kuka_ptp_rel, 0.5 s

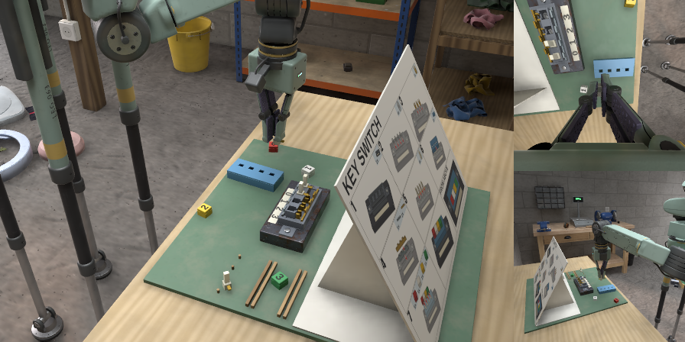R joints -43 105 74 115 69 97 23, 624 -125 124, -1 0 -100, -99 14 1, 5. Torso joints 590. Base. Camera 917 -904 642, -31 74 -59, 92 39 -1

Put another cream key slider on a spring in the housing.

PTP_REL {A1 17.44, A2 1.35, A3 7.36, A4 -19.11, A5 2.63, A6 -0.81, A7 -3.47}
GRIP(0.0)
